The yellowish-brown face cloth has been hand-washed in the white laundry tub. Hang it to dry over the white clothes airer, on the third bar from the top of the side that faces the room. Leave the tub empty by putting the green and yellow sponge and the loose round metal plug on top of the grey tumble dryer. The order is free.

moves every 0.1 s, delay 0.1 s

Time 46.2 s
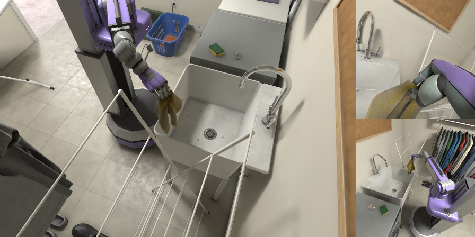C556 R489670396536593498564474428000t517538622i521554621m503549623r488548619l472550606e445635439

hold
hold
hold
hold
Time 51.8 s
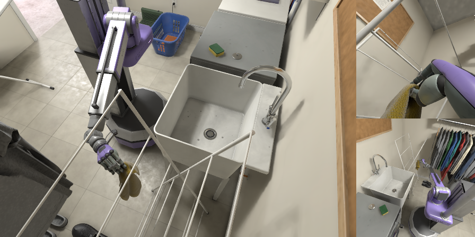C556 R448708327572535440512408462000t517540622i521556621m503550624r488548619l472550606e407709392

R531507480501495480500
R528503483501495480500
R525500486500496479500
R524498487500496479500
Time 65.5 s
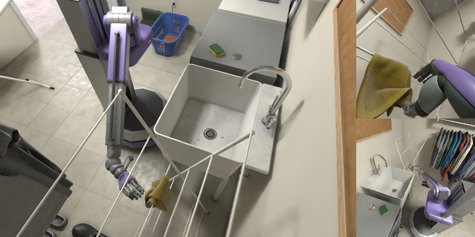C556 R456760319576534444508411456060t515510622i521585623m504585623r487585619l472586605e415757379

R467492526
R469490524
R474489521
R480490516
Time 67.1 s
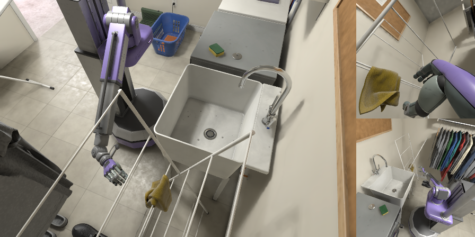C556 R438755333576534444508411456060t515510622i521585623m504585623r487585619l472586605e399752392

done
